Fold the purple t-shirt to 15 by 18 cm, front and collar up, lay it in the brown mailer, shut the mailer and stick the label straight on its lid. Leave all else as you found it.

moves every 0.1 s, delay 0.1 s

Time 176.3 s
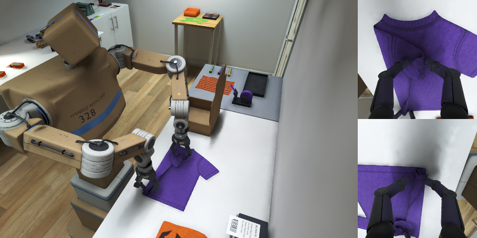C540 R464728400500600500408500540034t500474646i500524646e437632363 L501727448500600500591500460034t500526646i500476647e494627493

R500497499t500501500 L500496500t500499500
R500497499 L500496500
R500497500 L500496500
R499497500
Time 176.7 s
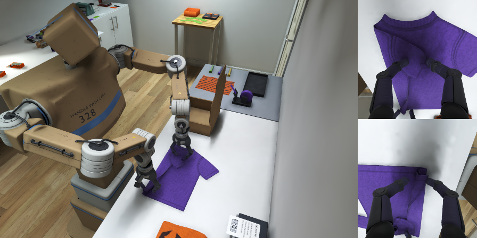C540 R464727400500600500408500540036t500473646i500526647e437631363 L501726448500600500592500460036t500527646i500474647e494626493

R499497500 L500497500
L499497500
hold
R499498500
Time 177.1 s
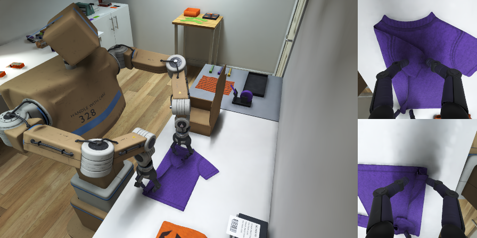C540 R464726400500600500408500540036t500473646i500526647e437631363 L502726448500600500592500460036t500527646i500474647e494626493

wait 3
Rt500489500i500511500
Rt500488500i500512500
L499499499
R499499500
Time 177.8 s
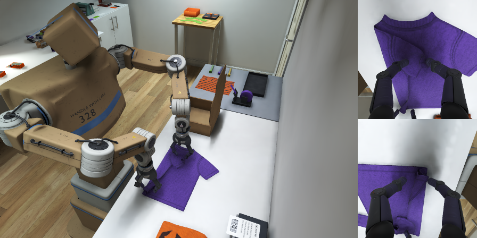C540 R465726400500600500408500540051t500465646i500533647e437631363 L502726448500600500592500460036t500527646i500474647e494626493

L498499499500501500500
hold
L499499499
hold
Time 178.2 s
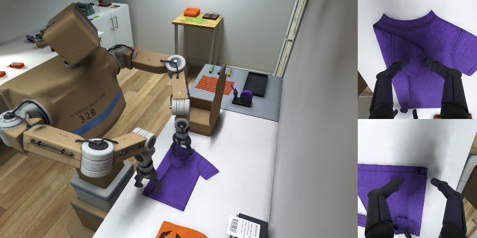C540 R465726400500600500408500540059t500462646i500538646e437631363 L502726447500600500592500460036t500527646i500474647e494626492

R499499500500501499500 L500500499500500499500
hold
R499500500 L500500499
R500502500 L500501500
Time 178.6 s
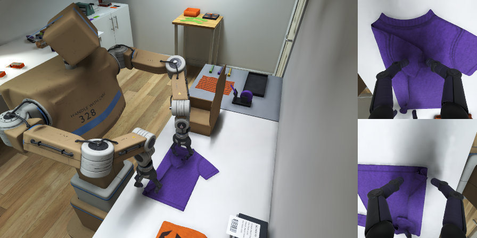C540 R465726400500600500409500540060t500462646i500538646e437631363 L502726447500600500591500460036t500527646i500474647e494626492

R500504500 L500502500
R499505500 L501502499
R499504500 L502501499
R500503499 L502500499
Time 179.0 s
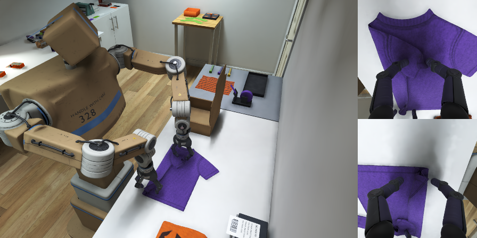C540 R465728400500600500409500541060t500462646i500538646e437632363 L503727446500600500591500460036t500527646i500474647e494627491

R502501498 L502500499
R503499498 L503499498
R504498498 L505499497
R506497497 L506498497
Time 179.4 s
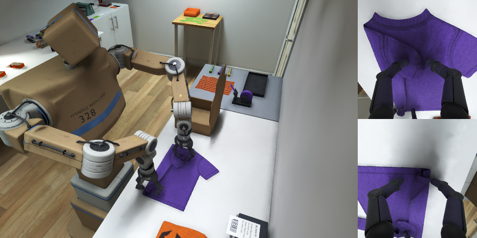C540 R466729399500600500409500541060t500462646i500538646e437633364 L504728446500600500592500460036t500527646i500474647e493628490

R506497497 L506498498
R506496497 L506498498
R505495497 L506498498
R505493497500500500500 L506498497
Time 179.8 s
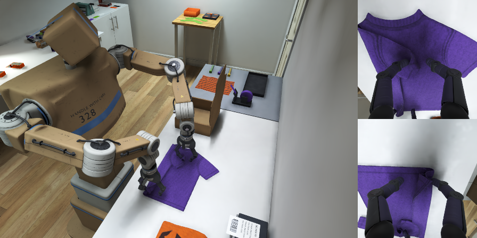C540 R469729398500600500409500540060t500462646i500538646e437632364 L507728445500600500591500460036t500527646i500474647e493628488

R505493498 L506497497
R506494498 L506497497
R506494497 L506497497
R506495497 L506498497
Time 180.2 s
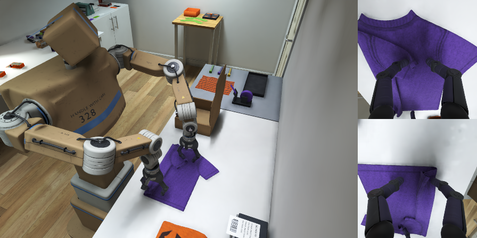C540 R472727397500600500409500540060t500462646i500538646e438631365 L511727443500600500592500460036t500527646i500474647e492628486

R506496497 L507498497
R506496497 L507498497
R506497497 L506498498
R506498497 L505498498
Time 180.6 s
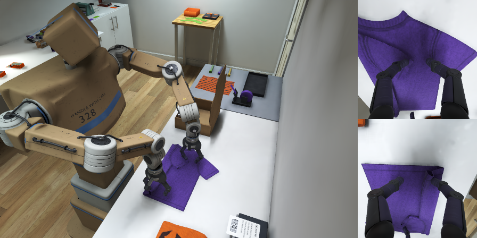C540 R475725396500600500409500540060t500462646i500538646e438630366 L514727442500600500591500460036t500527646i500474647e490629483

R505499497 L505498498
R505499497 L504498498
R505500497 L504498499
R505500498 L504498499
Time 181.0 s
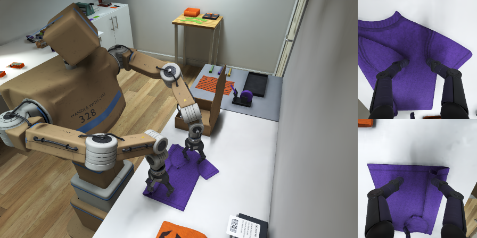C540 R478725395500600500409500540060t500462646i500538646e438630368 L517727441500600500591500460036t500527646i500474647e489630481

R504500498 L503498498
R504500498 L502498499
R503500498 L502498500
R503500498 L501498500
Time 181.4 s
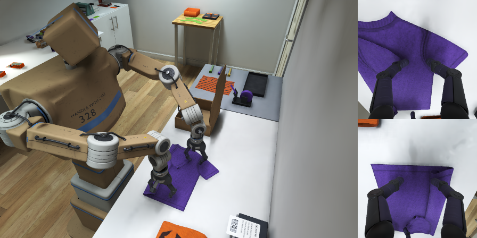C540 R481726394500600500409500540060t500462646i500538646e439631370 L519727440500600500591500460036t500527646i500474647e488631478

R501500499 L500498500
hold
hold
hold
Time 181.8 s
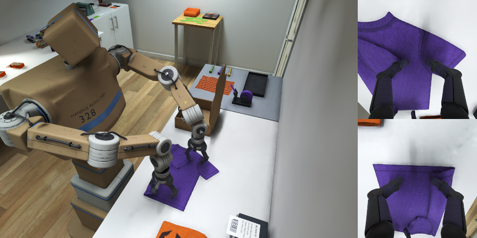C540 R482726393500600500409500540060t500462646i500538646e439631371 L520727439500600500591500460036t500527646i500474647e487631477

hold
hold
L498498502
hold
L497498502
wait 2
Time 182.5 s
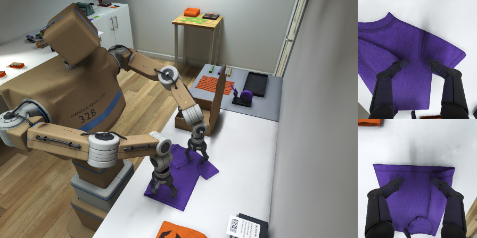C540 R482726393500600500409500540060t500462646i500538646e439631371 L520727440500600500591500460036t500527646i500474647e487631478

hold
B505500499
B514500498
B524500497
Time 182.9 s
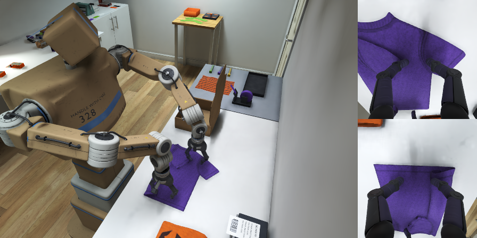C540 R482726393500600500409500541060t500462646i500538646e440631371 L520726439501600500591499459036t500527646i500474647e488631477

B530501497
B532501496
B531500496
B526500497
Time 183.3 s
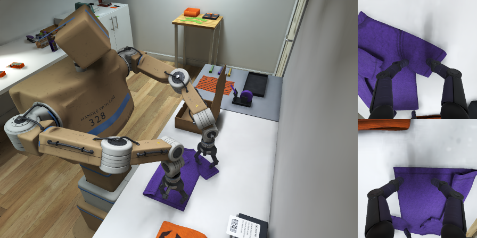C540 R494727387500600500409500542060t500462646i500538646e449631366 L532727433500600500591500458036t500527646i500474647e498631472

B518500498
B509500499
L497498502
hold
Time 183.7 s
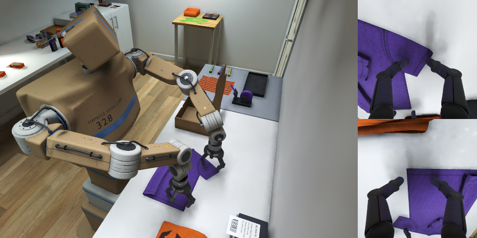C540 R499727383500600500409500542060t500462646i500538646e456631362 L538727429500600500591500458036t500527646i500474647e506631468

hold
hold
hold
hold
